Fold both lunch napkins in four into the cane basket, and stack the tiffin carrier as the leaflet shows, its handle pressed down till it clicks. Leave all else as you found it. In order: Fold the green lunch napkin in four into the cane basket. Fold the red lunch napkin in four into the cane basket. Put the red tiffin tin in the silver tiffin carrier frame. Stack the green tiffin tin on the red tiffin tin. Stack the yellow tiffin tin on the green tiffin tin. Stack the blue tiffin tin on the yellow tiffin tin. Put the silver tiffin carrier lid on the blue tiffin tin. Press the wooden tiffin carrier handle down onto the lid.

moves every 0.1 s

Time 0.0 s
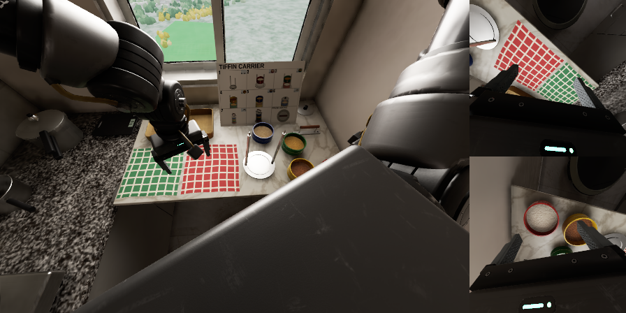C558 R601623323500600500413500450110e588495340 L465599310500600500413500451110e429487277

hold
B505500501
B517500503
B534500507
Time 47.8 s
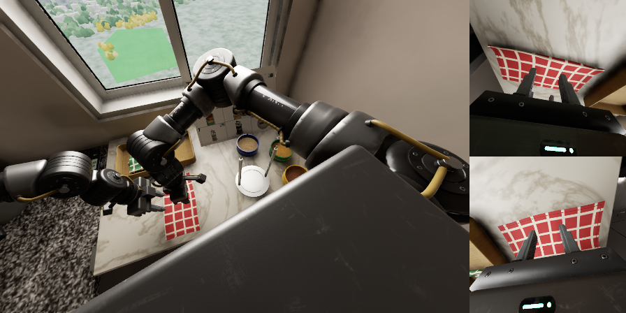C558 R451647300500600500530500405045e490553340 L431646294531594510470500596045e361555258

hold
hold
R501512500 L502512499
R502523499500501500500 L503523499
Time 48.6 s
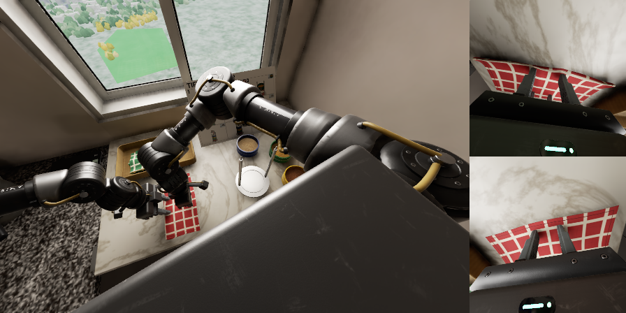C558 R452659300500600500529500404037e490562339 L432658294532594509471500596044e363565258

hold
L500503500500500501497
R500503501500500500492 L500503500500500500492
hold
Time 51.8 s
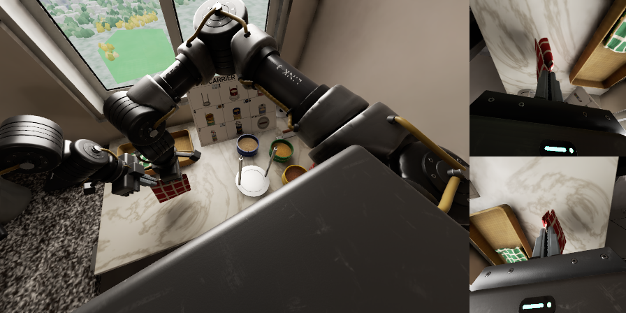C558 R449624313497600507530507405003e494532343 L429623307529594517470492595003e362539260

R488484555505499501500e515486509 L488484554505499502500
R488488557505500501500 L487487556505499501500
R487489556505500502500 L486489556505499501500
R485493556506499502500 L485493556506499502500
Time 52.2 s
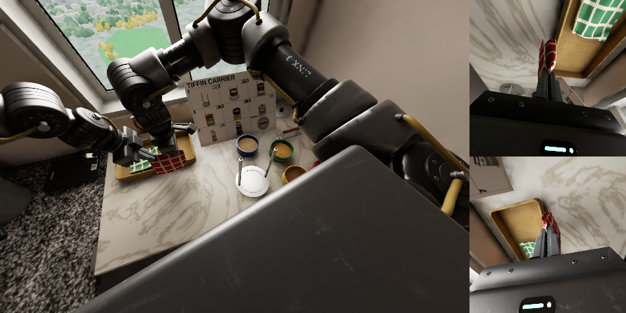C558 R444619336495599513530514406003e500528346 L424618330527594523469486594003e368535266

R484500557507499502500 L484500556507500503500
R484507555507500502500 L483507555507500503500e519506521
R483512555507500502500 L481511555507500502500e520509521
R482514555507500503500 L481513555507499502500e524512523
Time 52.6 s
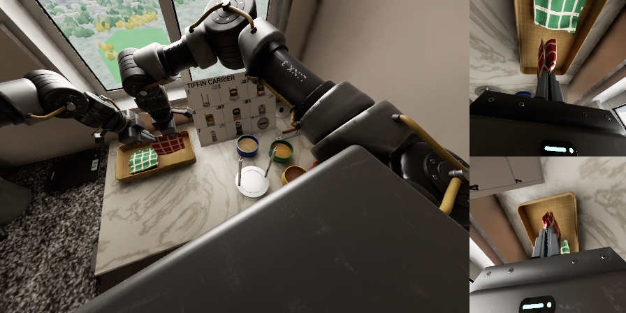C558 R437622359493597521530522407003e499531345 L417621352525592531470477593003e376538275

R482515552508500503500 L482516551507499503500
R488522537507500502500 L487522537507500503500
R494529518505500501500e491522496 L493530517505500502500
R500534496e496521499 L500534496502500501500
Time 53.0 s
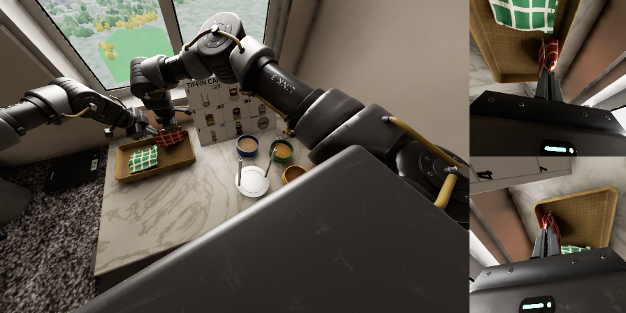C558 R432631371491595528530530409003e494539343 L412630365522590537470470591003e383545281

R505533481500500500500e501517502 L505533481499499500500
R509532473498500499500 L508533473498500500500
R510531472497500499500 L509531472497500499500
R510531472496500499500 L509531472497500499500
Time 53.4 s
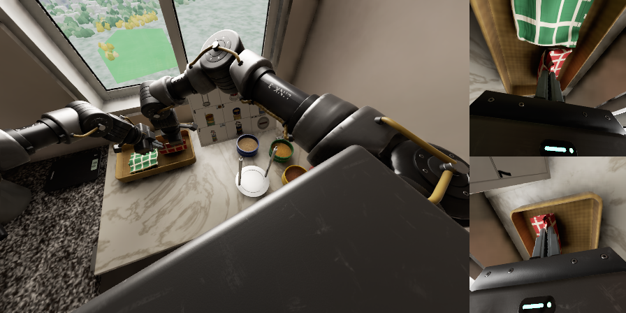C558 R436644361491596525530527408003e495546345 L416643355523591534470473591003e380553279

R509530474496500499500 L508530474497500499500
R508527476497500499500 L507527476497500499500
R507522479498500499515 L506522479497500499515
R504513486 L504514486e498505497
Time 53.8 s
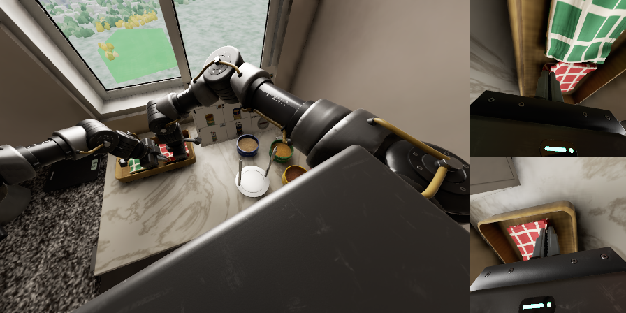C558 R439654352493597521530523407006e495553344 L419653346525592531469477592009e377560275

R502506495
L501501500
hold
hold
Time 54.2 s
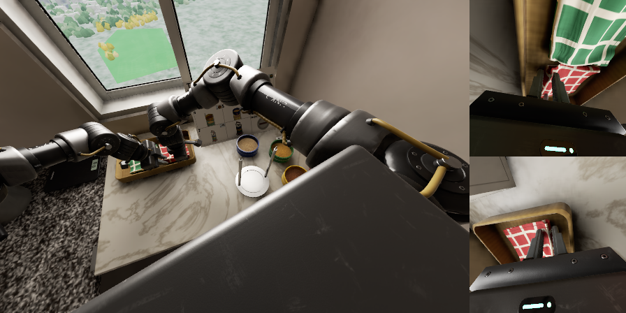C558 R439655352493597522530523407018e495555344 L419655345524592531470477592018e377560275

hold
hold
hold
R500495499 L498487495499500501500
R501490498 L496474489
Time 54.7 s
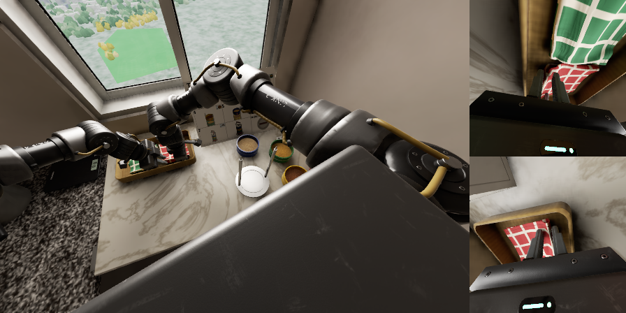C558 R439654351493597522530523407018e495554344 L418651344524592530470478593018e377559275

R501485496 L498463481496499503500
R502483493499500500500e500486502 L501461472493499505512
R503481492 L493466465491499507500
R504481492498500499500 L481478460491499507500
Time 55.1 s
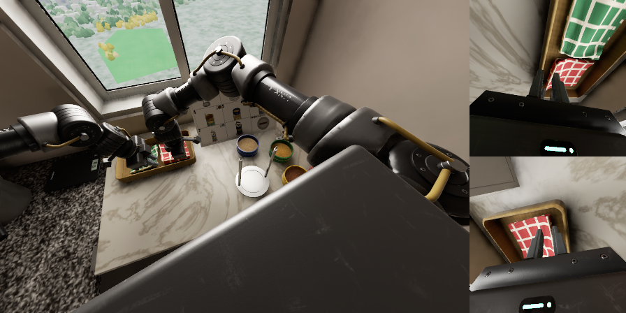C558 R440647349493598521530522407018e496549345 L416637332516596522470484594025e372546272

R504481489497500499500 L472489456491499506500e482480480
R504480487497500499510 L467496452492499505500e479484475
R507480489496500498500 L466499450493499505500e478488472
R511482492494500498500 L467499450494500505500e479490470
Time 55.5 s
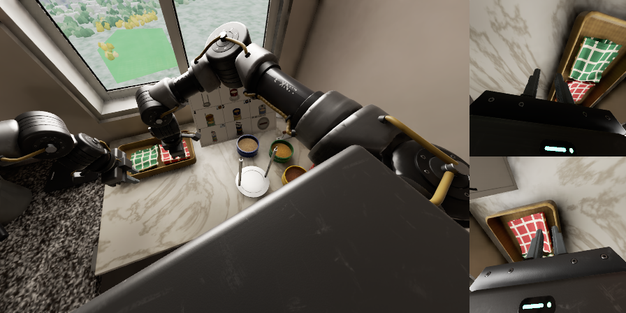C558 R442639345495599515531516406025e498543347 L403636313509599513469491595030e365540262

R515489500492499497500 L468498451494500504500
R517496507492499497500 L468499452493499504500
R515500512492499497500 L467498452494499504500
R513504511493499498500 L469499453494500504500
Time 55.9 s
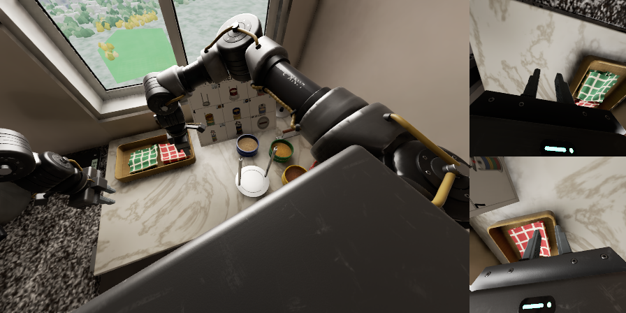C558 R448637347498600504532505406028e503541350 L389634292503600505469496595030e356537248

R511504510495499498500 L473498459495500503500e488493472
R508502507496500499500 L479498468496499503500
R505501504 L489499482
L497500494499500501500
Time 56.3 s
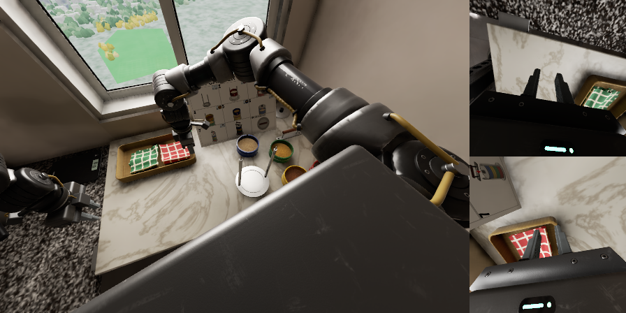C558 R451639350500600500533500405028e507543352 L382634282500600501468499595030e351536238

hold
hold
hold
hold
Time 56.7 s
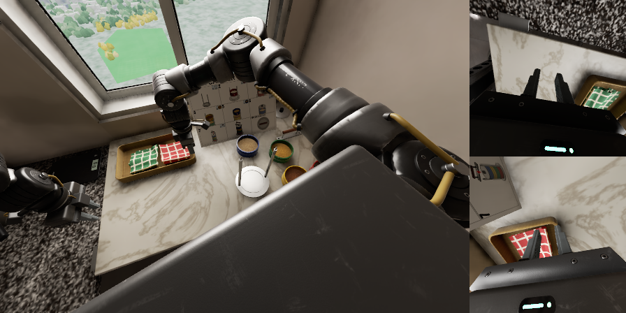C558 R451639350500600500533500405028e507543352 L382634282500600500469500595030e352536238

B500500498
B499500492
B498500482
R501500501 B497500471
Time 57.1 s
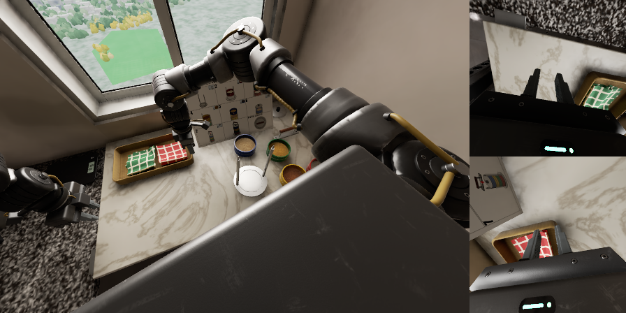C558 R452639350500600500533500405028e506543353 L382634282500600500469500595030e352535237

R502500501 B496500461
R503500501 L502499501 B495500453
B495500445
B494500439
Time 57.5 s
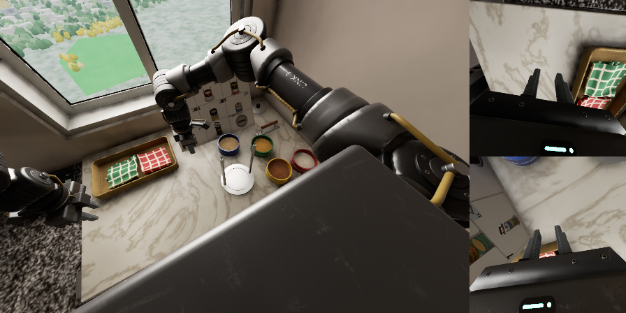C558 R452639350500600500533500405028e504543353 L382634282500600500469500595030e351535235

B493500431
B492501426
R502499500 L501499501 B492501422
B492501420
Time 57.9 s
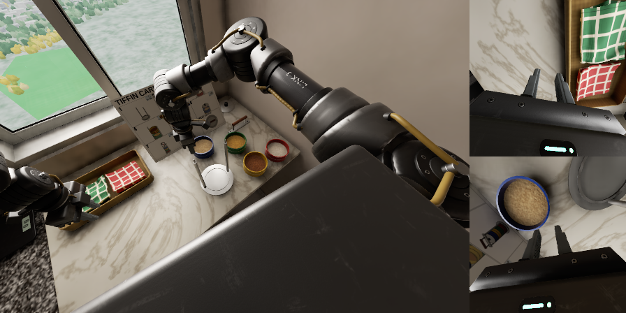C558 R452639350500600500533500405028e503543353 L382634282500600500469500595030e351535235

B492501416
B492501414
B492501416
B491501417
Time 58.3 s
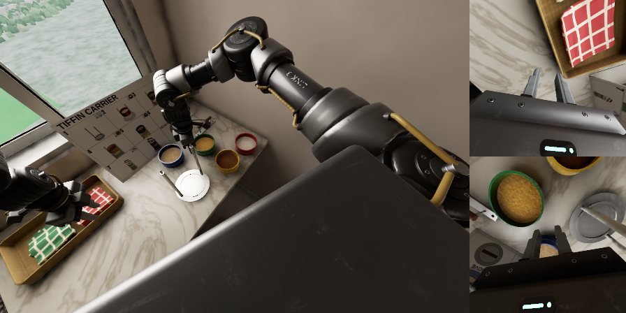C558 R452639350500600500533500405028e503543353 L382634282500600500469500595030e351535234

L501500499 B492501421
B492501424
B493501428
R499500500 B493501433
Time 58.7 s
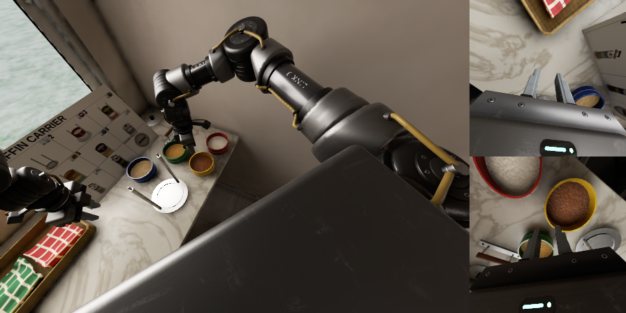C558 R452638350499600500533500405028e504543353 L382634282500600500469500595030e351536235

B494501441
B495501449
L499500498 B496500456
R499500499 B497500465
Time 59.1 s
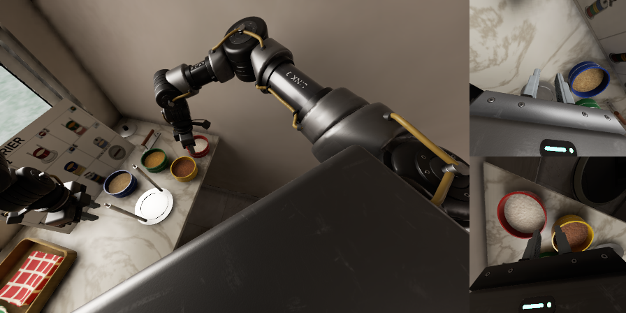C558 R452638350499600500533500405028e505543353 L382634282500600500469500595030e351536237

R498500499 L499500499 B498500475
B499500485
L499500499
R499500499
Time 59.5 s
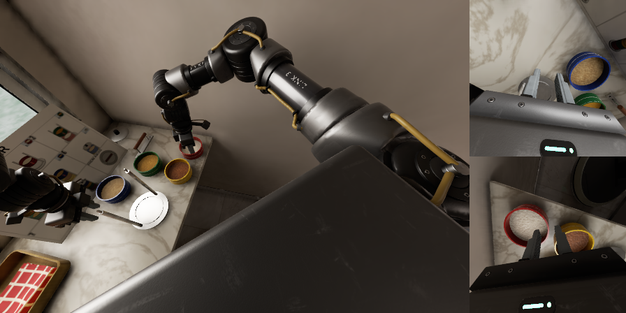C558 R451639350499600500533500405028e507543352 L382634282500600500469500595030e351536238

hold
hold
hold
R501502500
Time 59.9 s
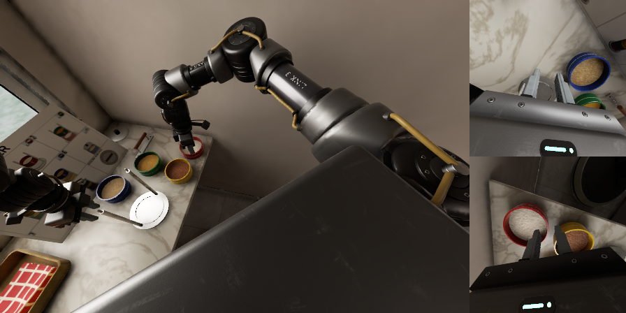C558 R451639350500600500533500405028e507543352 L382634282500600500469500595030e351536238

R500513500
R499525500
R499530500
R499526500
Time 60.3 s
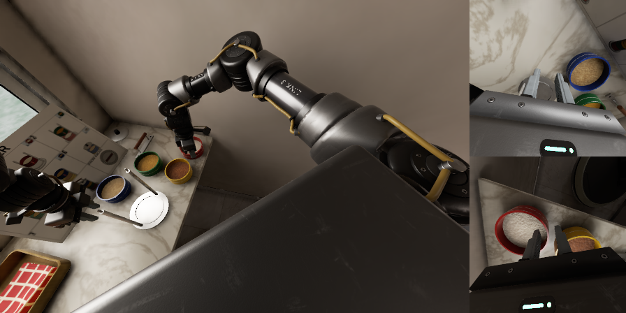C558 R451648350500600500533500405028e506549352 L382634282500600500469500595030e352536238

R500516500
hold
hold
R500499500500500500472
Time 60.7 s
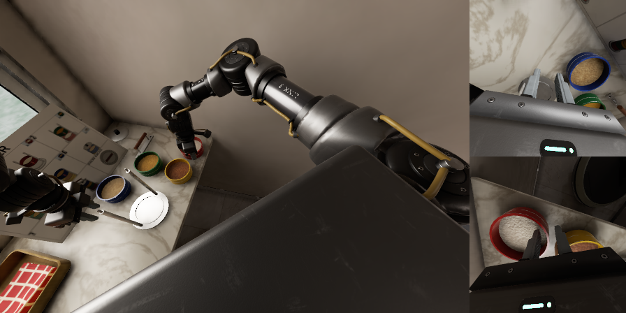C558 R451651350500600500533500405028e505552351 L382634282500600500469500595030e351536238

R500500500
R500501500
hold
hold
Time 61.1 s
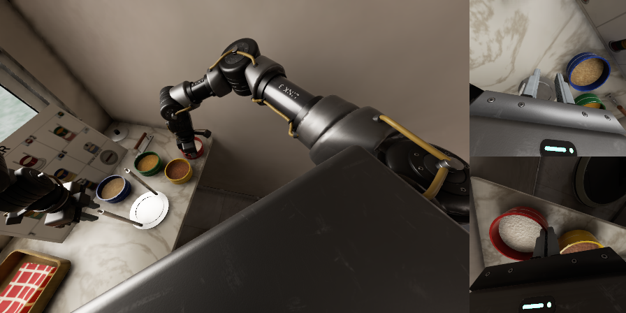C558 R451651350500600500533500405002e505552351 L382634282500600500469500595030e351536238

hold
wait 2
R501486499500499500500
R503472496500496500500
R506460490501491500500
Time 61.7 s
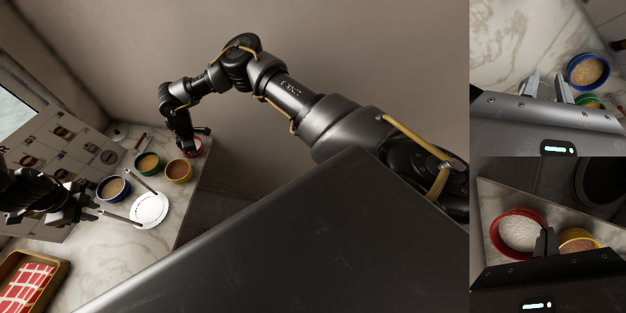C558 R452646349500600500535500406002e506548352 L382634282500600500469500595030e352536238

R509458481500485500500e508466503
R508462469500482500500e504468500
R506471459500481500500e498474496
R506482451500481500500e492483493
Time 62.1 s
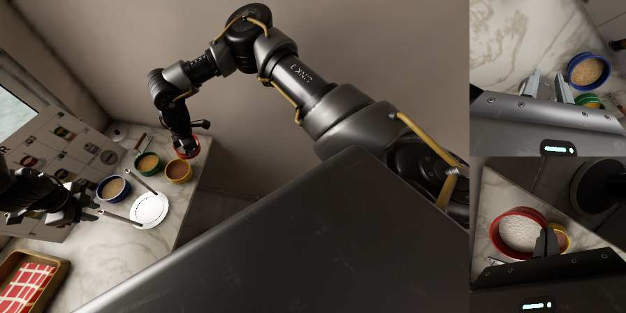C558 R454631338500600500556500417002e508536352 L382634282500600500469500595030e351536238

R507489448500481500500
R509495447500481500500
R512499448500481500500
R513503449500480500500
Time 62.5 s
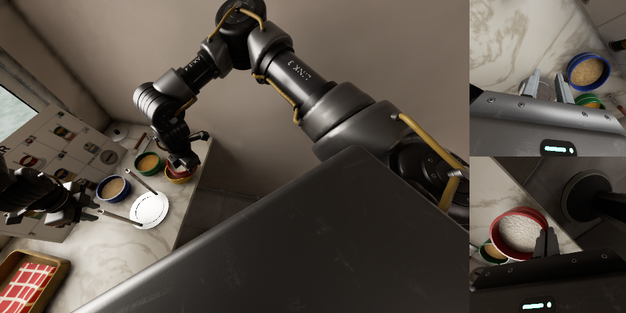C558 R458629316500600500576500435002e503533349 L382634282500600500469500595030e352536238

R512504453500481500500e479501486
R509504459499484500500e479501484
R506503468500488500500
R503501482500493500500
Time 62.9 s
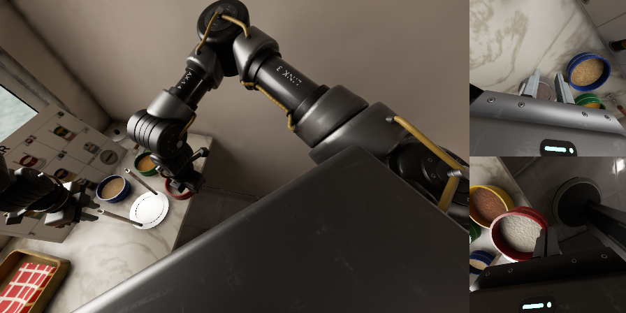C558 R462630299500600500589500454002e494534343 L382634282500600500469500595030e352536238

hold
hold
hold
R500500500
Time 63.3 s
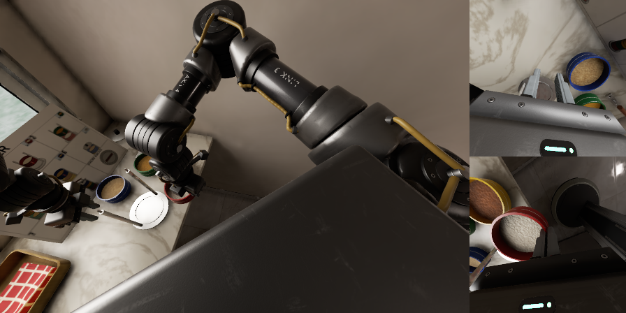C558 R462630298500600500590500457002e493534342 L382634282500600500469500595030e351535238

B500500501
B500500510
B500500527
R500499499 L500500499 B500500546
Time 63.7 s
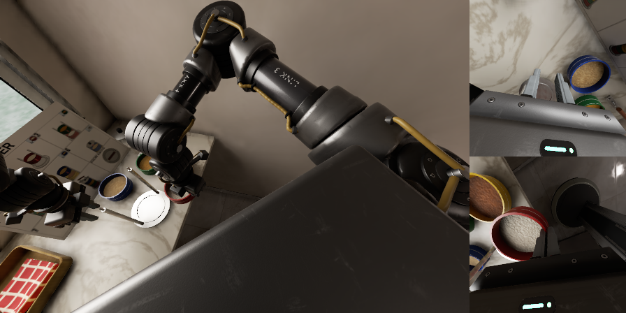C558 R462630297500600500590500457002e493534342 L382634282500600500469500595030e351535238

L498500497 B500500559
B500500563
B500500560
R500499500 B500500548
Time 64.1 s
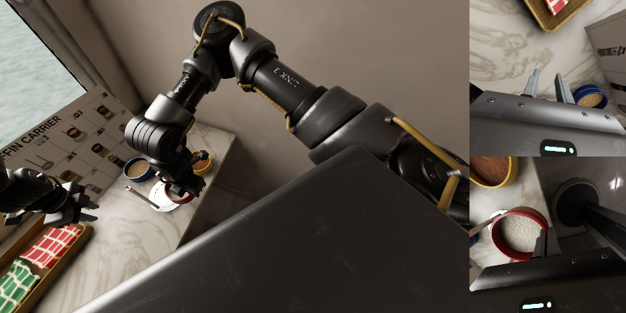C558 R463630298500600500590500457002e494534343 L382634282500600500469500595030e352536238

B500500532
L503499502 B500500514
R502500502 L502500503
L501500502
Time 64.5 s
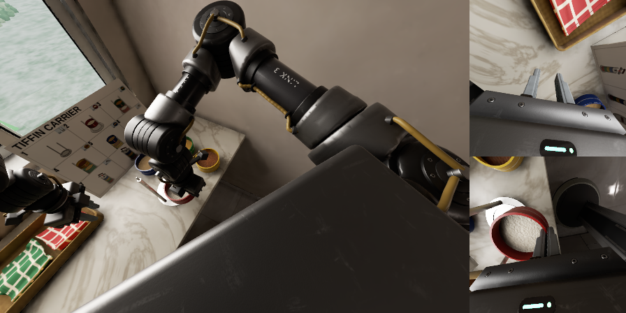C558 R462630298500600500590500457002e493534342 L382634282500600500469500595030e351536238

R501499500
hold
hold
hold
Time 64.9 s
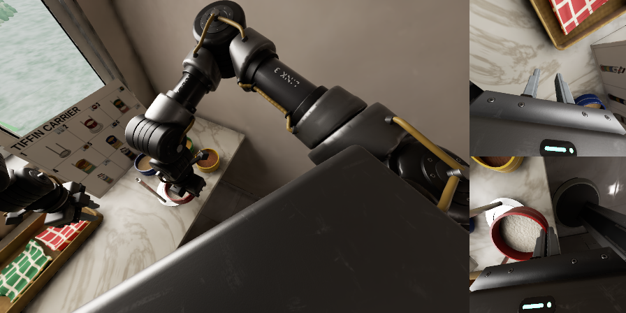C558 R462630297500600500590500457002e494534342 L382634282500600500469500595030e352536238

hold
R500501501
R500510501
R500519501
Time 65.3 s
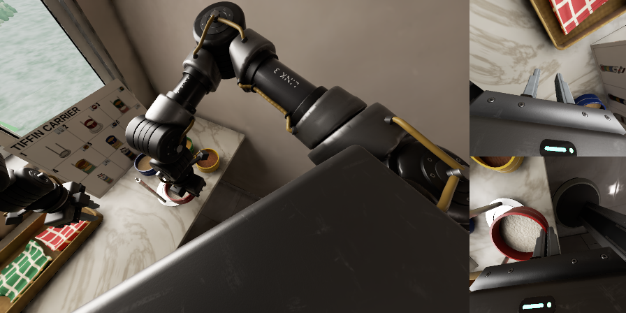C558 R462632298500600500590500457002e493535342 L382634282500600500469500595030e351536238

R500524501
R500522502
R500513501
hold
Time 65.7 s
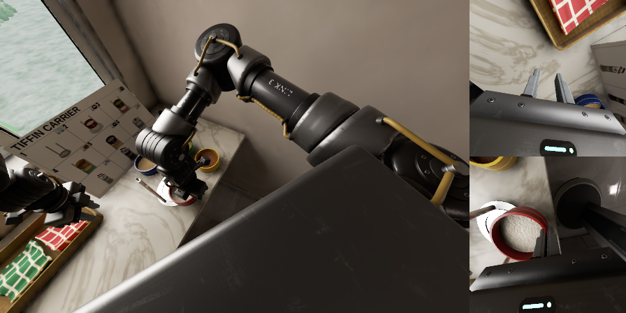C558 R462641298500600500590500457002e493543342 L382634282500600500469500595030e352536238

hold
hold
hold
R490501505
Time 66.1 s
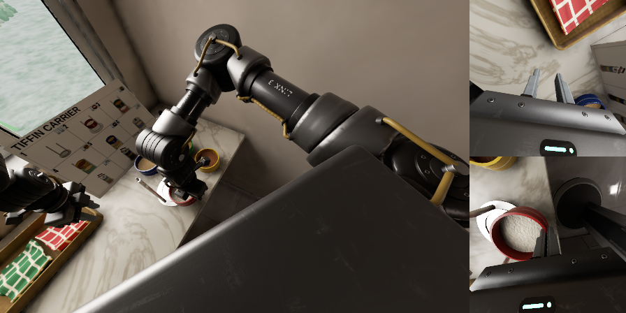C558 R462640298500600500590500457002e493543343 L382634282500600500469500595030e351536238

R479503510
R472504513
R471505514
R475506513
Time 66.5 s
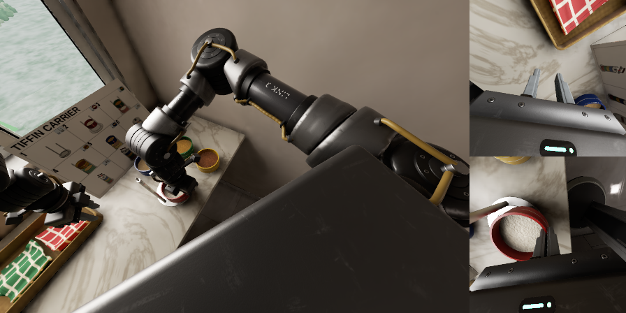C558 R452642303500600500590500457002e490544341 L382634282500600500469500595030e352536238

R479508510
R488511506
R495513503500500500520
R500510500
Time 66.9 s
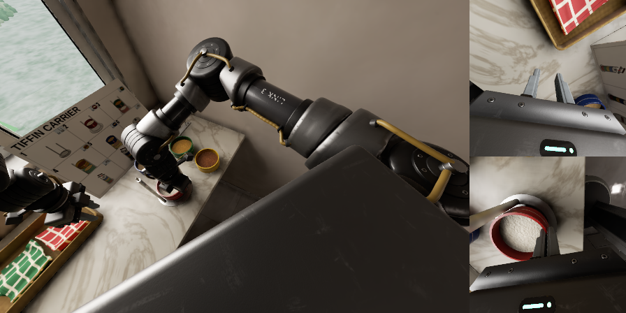C558 R446647306501600500590499457002e488548339 L382634282500600500469500595030e352536238

R500504499
R500501500
Re498496499
hold
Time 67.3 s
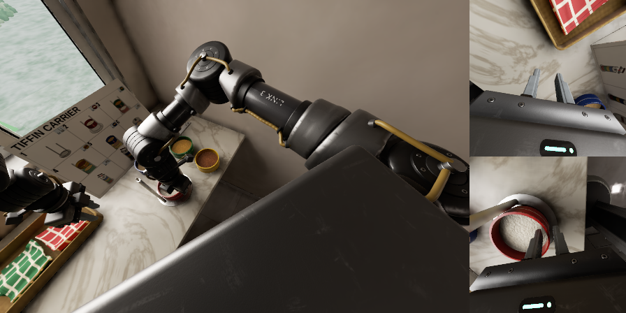C558 R446648306500600499590499457022e488548338 L382634282500600500469500595030e351536238

hold
hold
hold
R502486500500501501506
R504470500500502500500
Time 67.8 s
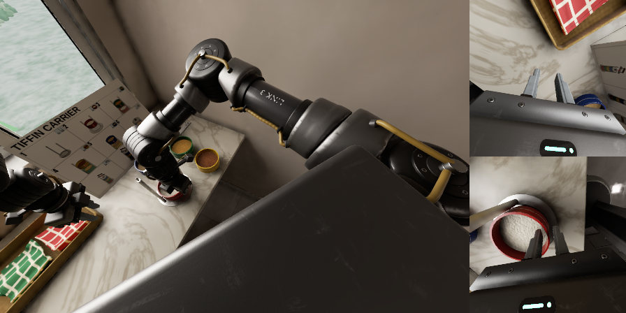C558 R446646306500600500590500456022e488546339 L382634282500600500469500595030e352536238

R514458502500505500500
R523453504500510500500
R527451512500513500500
R525452520500514499500
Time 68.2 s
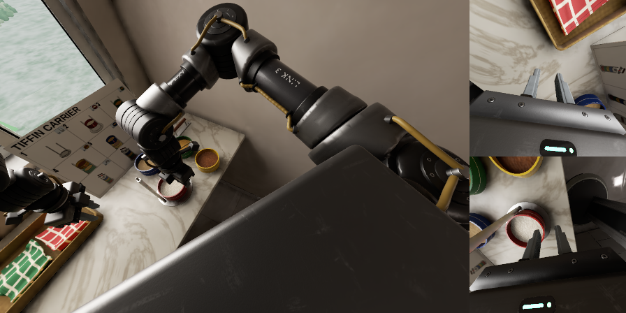C558 R454628308499600500584501446028e496533345 L382634282500600500469500595030e352536238

R516461533500514499500e532469515
R505471544500513499500e528470510
R492487551500512500500e519477505
R482502552500510500500e505494501
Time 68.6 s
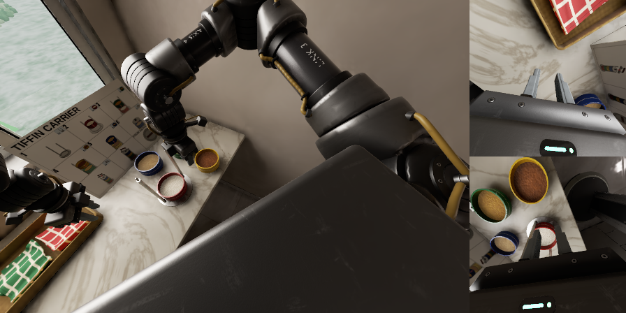C558 R457615324500600500572500431028e507521349 L382634282500600500469500595030e351536238

R476517549500508500500
R473526545500507500500
R475536539500508500500
R479541532501509500500
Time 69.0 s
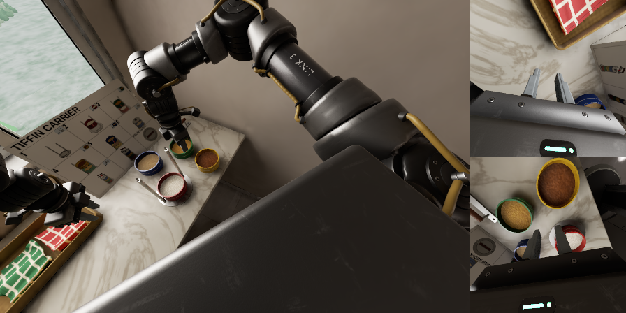C558 R447625343500600499564499423028e503530348 L382634282500600500469500595030e352536238

R485541525501508500500
R489534518501507500500
R494520509
hold
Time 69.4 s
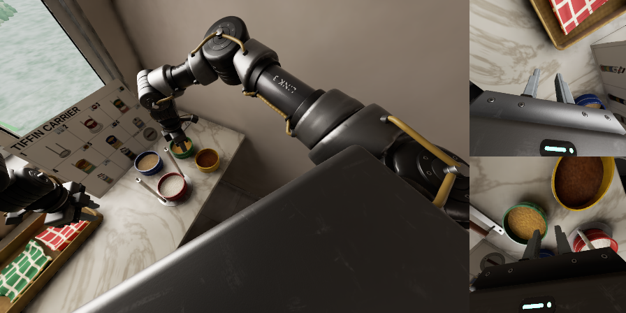C558 R442638351501600500556499417028e497541346 L382634282500600500469500595030e352535238

hold
hold
R501514501500501501500
R501527502
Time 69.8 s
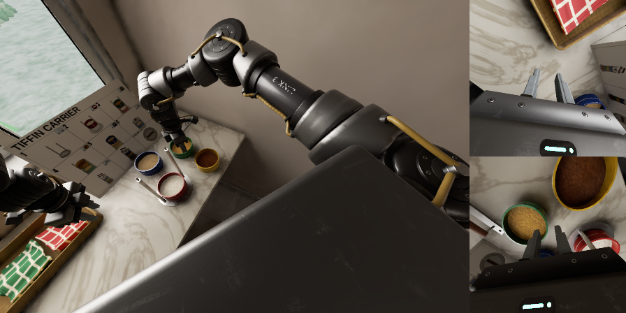C558 R442640352500600500556500417028e497543346 L382634282500600500469500595030e351536238

R502532502
R501526501
R500515500
hold
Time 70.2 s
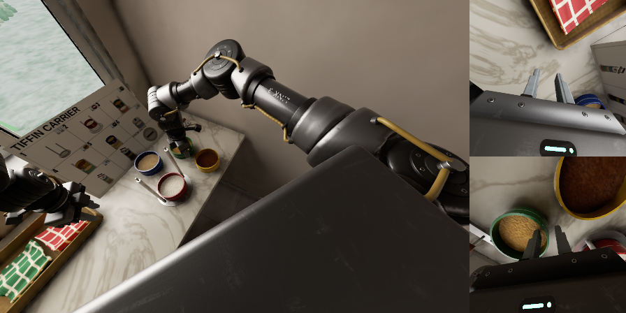C558 R442651352500600500556500417028e496551345 L382634282500600500469500595030e352536238

R500500500
R501500500500500500472
hold
R500501500
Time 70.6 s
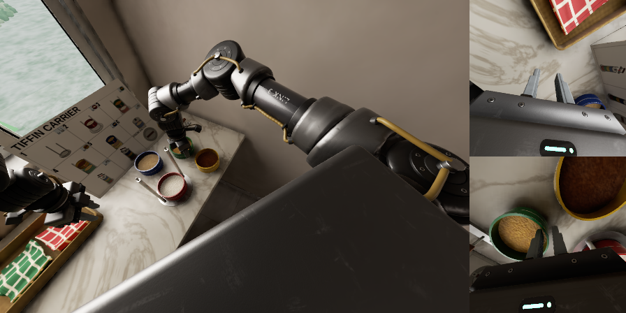C558 R442651352500600500556500417011e496551345 L382634282500600500469500595030e351536238

hold
hold
hold
R503486499500499500500
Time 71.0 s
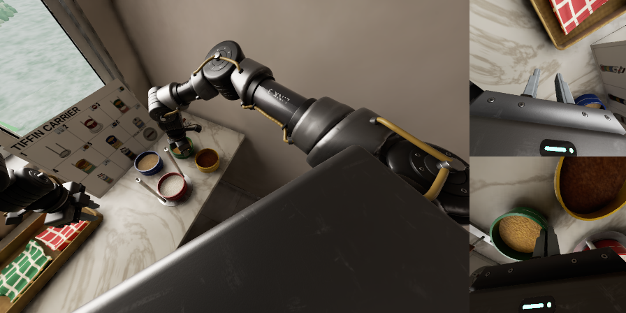C558 R442651352500600500556500417002e496551345 L382634282500600500469500595030e351536238

R507470497500497500500
R517457495500493500500
R527454490500489500500
R534455484500486500500e533458515
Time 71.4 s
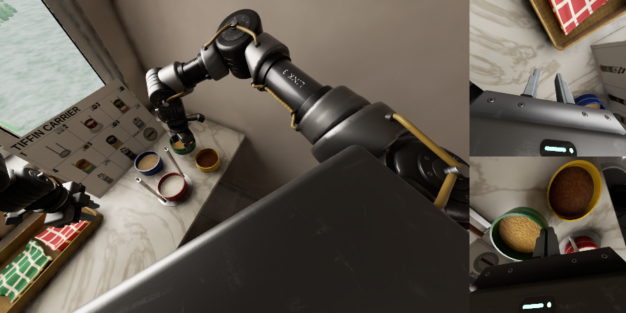C558 R450634349499600500565500424002e504539350 L382634282500600500469500595030e352536238

R537460477500484500500
R538467470500482500500
R538473464500481500500
R537481459500481500500
